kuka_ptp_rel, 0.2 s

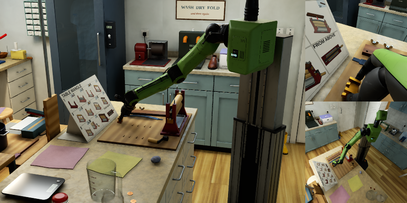R joints 7 42 52 -73 140, 326 -665 42, 25 -32 -91, -79 -61 -1, 13, tips 16 28 124, 15 67 125, 7 44 63, -10 43 56. Torso joints 901. Base. Camera 1566 995 889, -63 -70 -34, -74 67 -1

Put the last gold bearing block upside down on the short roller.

PTP_REL {A1 -2.92, A2 0.87, A3 5.74, A4 -2.79, A5 1.88}
GRIP(0.5)
